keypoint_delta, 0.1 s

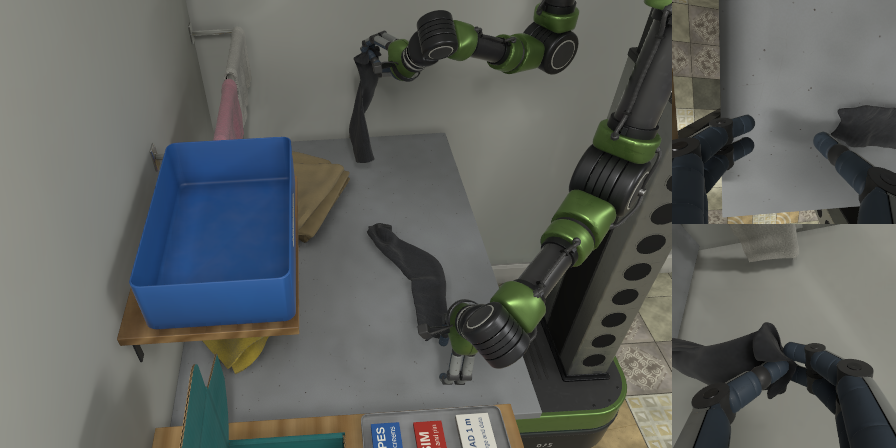R 59 620 1246, -60 19 78, -11 -98 15, 0, tips 0 -4 141, 12 8 145, -12 9 145. L 180 916 604, -15 98 13, -4 -14 99, 54, tips 0 36 146, 12 -35 147, -12 -35 146. Base. Camera 1001, -2 68 73, 100 3 0

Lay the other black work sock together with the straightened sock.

R507529477511506506510498508t500514493i500485493m500486493 L500500500500499504500501496i500500500m500499500 B500500500
